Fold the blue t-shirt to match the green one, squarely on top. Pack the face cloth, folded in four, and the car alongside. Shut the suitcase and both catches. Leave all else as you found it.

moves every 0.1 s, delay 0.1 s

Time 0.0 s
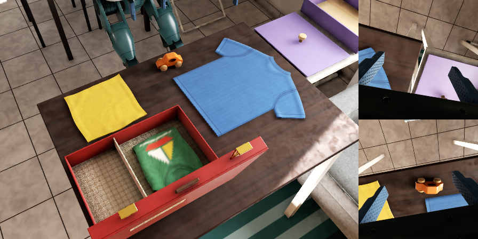C554 R481683505500600500584500554110e408640492 L576699548500600500584500553110e592654620

hold
B504500500
B514498500
B527497501
B541495501
B551495501
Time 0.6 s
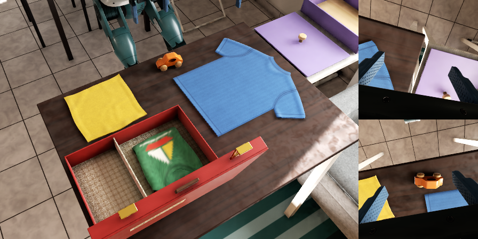C554 R485682498501600500584500554110e410640487 L580699541500600500584500554110e594654616

B559494501
B563493501
B564493502
B561493502
B555494501
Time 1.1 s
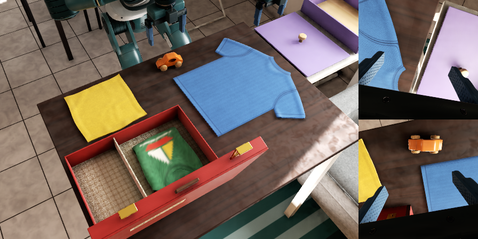C554 R500683469500600500584500554110e424640459 L594699513500600500584500554110e608654589

B546495501
B535496501
B522497500
hold
hold
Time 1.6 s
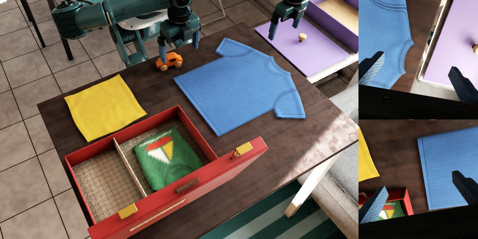C554 R509683452500600500584500555110e435640439 L603700496500600500584500554110e617654569

hold
hold
hold
hold
R501500499500500500496 L500500498500500500496
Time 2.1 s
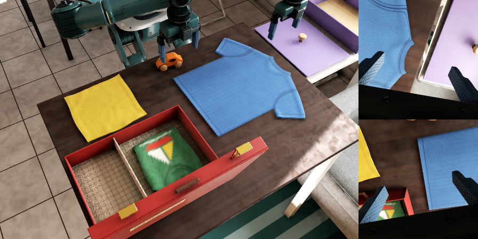C554 R508683452500600500584500555110e434640439 L603699496500600500584500554110e617654569

R505502493499500499500 L500500489499500499500
R510504487498500499494 L500500479497500498496
R514505482497501499500 L500501472496501498500
R516506480496501498494 L500501470496501497493
R517508479496501497500 L500502467495501497500
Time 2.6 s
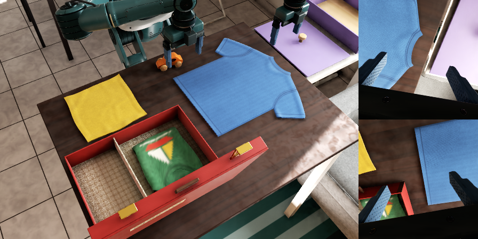C554 R513684446502600497584500554097e437641438 L603700487502600496584500554098e617654563

R518510478496501497493 L500502465494500497494
R519511477496501497500 L501504463494500497500
R519512476495501497492 L501504462494501496493
R519514476495500497500e512503499 L501505461494501496500e492499475
R519516476495501497492 L502506462493501496492e491498475
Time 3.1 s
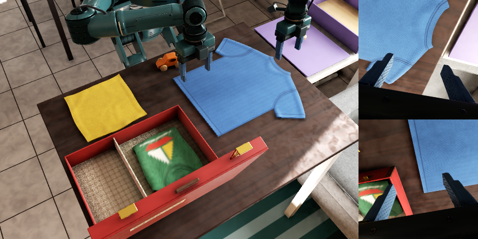C554 R522690434507599489585500552080e443644437 L603701468508599486585500552082e614654550

R519517476494501497500 L503507462493501495500
R519518477494501497492 L503508463493501495493
R518519478494501497500 L503509464493501496500
R517521478495501496493 L504510465493501496493
R516520480495501496500 L504511467493501496500
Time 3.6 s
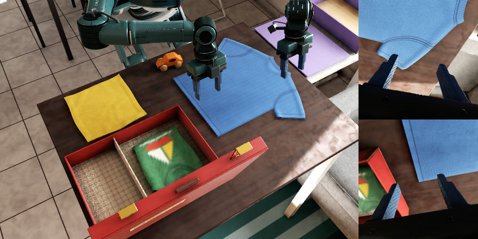C554 R532699422511597480586501551060e450647436 L604705449515596475586500551063e608655537

R515521481495501497492 L505511469493501496493
R514520483495501497500 L505511471493501496500
R513520484495501497500 L505511473493500496495
R511520486496500498500 L505511476494500496500
R510520488498500499495 L505512479496500497497
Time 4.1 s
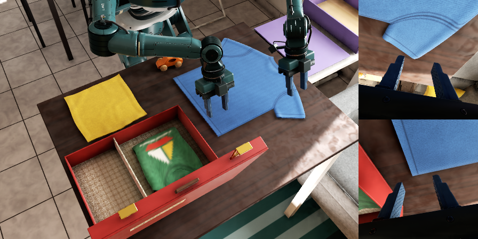C554 R540710413516594471587500549049e455653436 L606711433521591463587500550047e603660528

R509520489 L505515481
R508520491 L504518484
R506519493 L504518487499500500500e490507488
R504516494 L503517490
R503510497 L502510494
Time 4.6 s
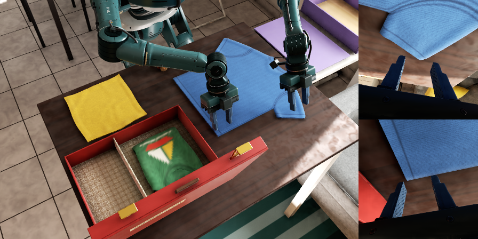C554 R544720408517594471587500549044e460659436 L608720424522589461587500550044e597665521

R501503499500500500497 L501504498500500500497
hold
hold
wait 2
R500502500 L500502500
R500505499 L500504500
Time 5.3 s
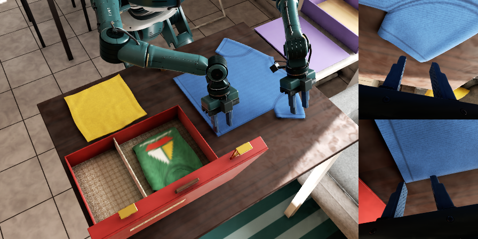C554 R544722407517594471587500549041e461660436 L609722423522589461587500550041e596666519

R500507499 L500506500
R500507500 L500507500
R500507500 L500508500
R500507500 L500507500
R500506499 L500506500
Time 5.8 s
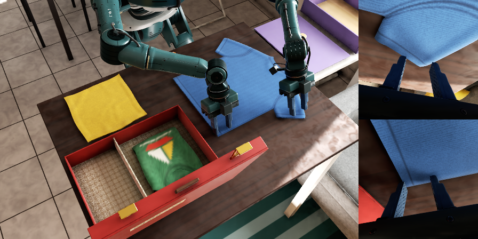C554 R544725407517594471587500549041e461662436 L609725423522589461587500550041e596668519

R500506500 L500505500
R500506500500500500500 L500504500
hold
hold
hold
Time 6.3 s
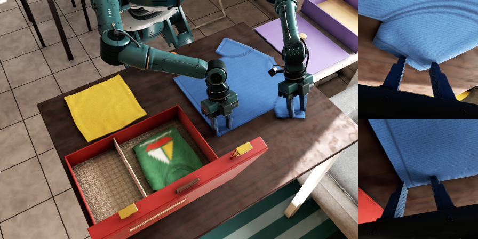C554 R544726407517594470587500549041e461662436 L609727423522589461587500550041e595669519

hold
R500505500 L501503499
R500504500 L501504499
L500504500
L500504500
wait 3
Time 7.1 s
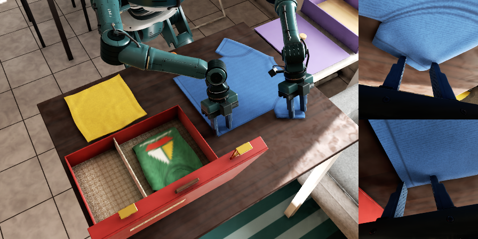C554 R544726407517594470587500549041e461662436 L609727423523589460587500550041e595669519

hold
R501504500500500500496 L500504500500500500495
R502504501500500500490 L500504500500500500490
R502504501
R502504501501500500495 L500504500501500500494
R502504501
R502504502501500500494 L500504500501500500495
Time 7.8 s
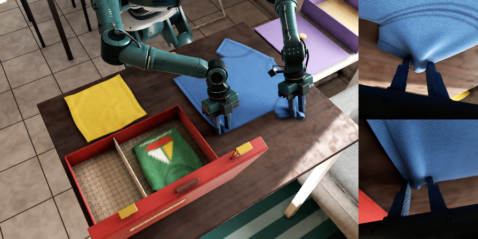C554 R545726407517594470587500549027e462662436 L609727423523589460587500550026e596669519

R503504502
R503504502500500500494 L501503500500500500494
R503504502
R502504502501500501495 L501503500500500500494
R502504502
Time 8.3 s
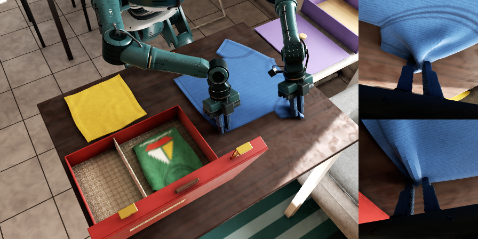C554 R546726408517594469587500549015e463662436 L609727423523589460587500550015e596669519

R502503502500500500496 L500503500501500501497
R502503502
R502503501
R503503502
hold
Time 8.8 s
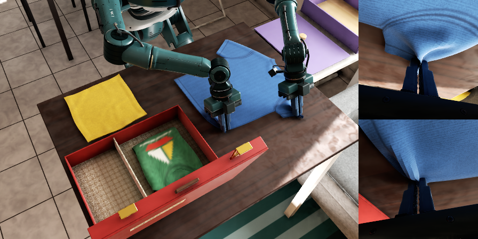C554 R547726408517594469587500549005e464662437 L609727423522589460587500550005e595669519

hold
hold
hold
R501499501 L500496501500500499500
R501495501500500499500 L500488501499500499500
R500492502498500499495 L500481502498500499500
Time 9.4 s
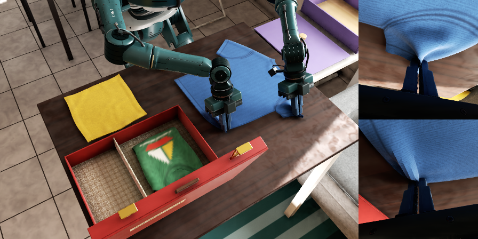C554 R548725409517594470587500549005e464662437 L609726423523589460587500550005e596669520

R499490501497500499500 L498478503498500499500
R498489502497500498500 L497476506498500499500
R498488503497500498500 L495475508498500499500e509485510
R498488504497500498500 L494474511498500498500e510482512
R497488505497500498500 L493476512498500498500
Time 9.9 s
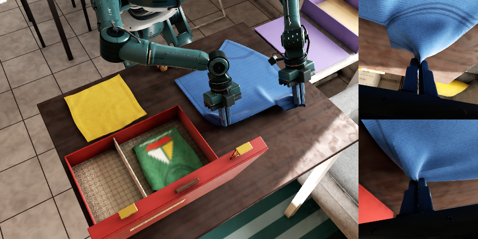C554 R547720410520591465587500549003e461659436 L607714426525587457587500550005e600663524

R496489505496500498500 L492477514498500499500
R496490507496500498500 L491479517498500499500
R496491507497500498500 L489481519497500499500
R495491508497500498500 L488483520497500499500
R495493508497500498500 L488485520498500499500
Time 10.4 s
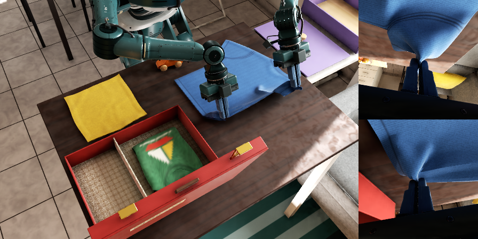C554 R545714413524588459587500549003e457656436 L602702435527584453587500550005e606656532

R495494509496500498500e494492500 L488488522498500498500
R495495509496500498500 L487491523498500498500
R494496510497500499500 L486494524498500499500
R494497509497500499500 L487496522498500499500e506494516
R495498508497500498500 L488499522498500499500
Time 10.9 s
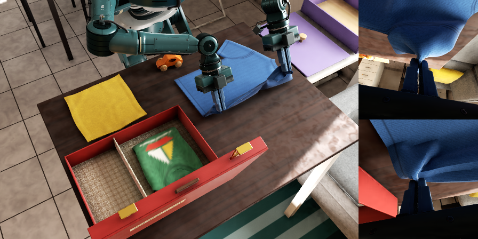C554 R542711418526585454587500550003e453653436 L595697447529581449587500549005e611654542

R495500508497500498500 L489501519499500499500
R496501507498500499500 L490502516499500499500
L494502509
hold
hold
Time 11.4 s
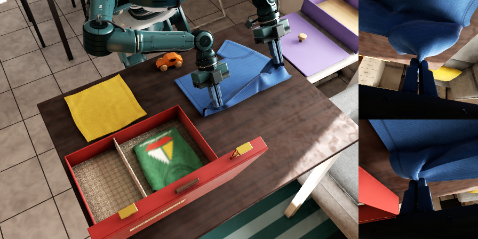C554 R540711422528582451587500550003e451653435 L591697455530579447587500549005e613653548

R500500500
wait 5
R497501504498500499500 L496502507499500499500
R495502507 L492505514498500499500
R495503509497500498500 L490508519498500499500
R496504508497500498500 L490511519498500499500
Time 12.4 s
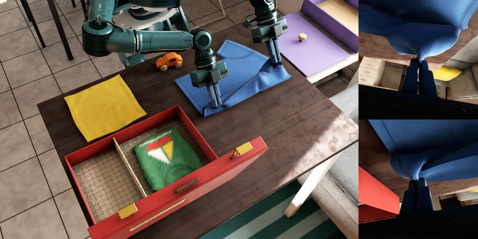C554 R539711423529581449587500550003e450653435 L589698457531578446587500549005e614653550

R495506508497500498500 L490514518498500498500
R495506507497500499500 L490517517498500498500
R496508507496500499500 L491519516498500499500
R497509506496500498500 L491520515498500499500e502509505
R497509506497500498500 L493522513498500499500e500509502
